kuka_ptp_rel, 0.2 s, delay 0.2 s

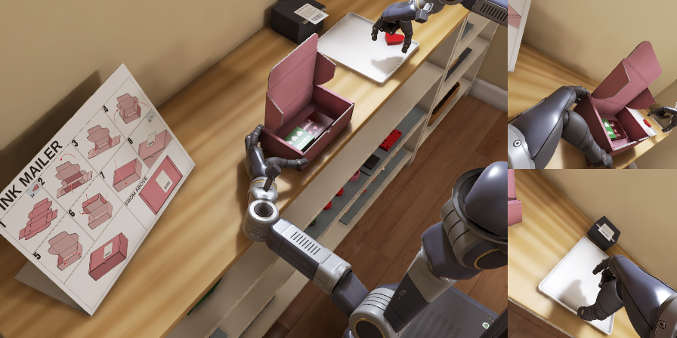R joints 76 71 -80 90 67 -62 7, 528 -395 879, -1 1 -100, 100 7 -1, 50, tips 15 2 124, 15 91 126, 6 43 74, -10 40 66, -22 39 59. L joints 45 23 -49 76 96 -53 -3, 548 65 851, -4 -97 -22, -100 6 -6, 96, tips 15 22 118, 21 -115 119, 4 -112 122, -13 -110 120, -29 -106 101. Torso joints 513. Base. Camera 87 763 1816, 38 -49 -79, -78 -63 1

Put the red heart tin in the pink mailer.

R: PTP_REL {A1 -2.63, A2 0.72, A3 2.63, A4 -11.42, A5 5.44, A6 0.30, A7 -11.58}
R: GRIP(50.0)
L: PTP_REL {A1 0.04, A2 0.01, A3 -0.02, A4 0.11, A5 -0.06, A6 -0.01, A7 0.13}
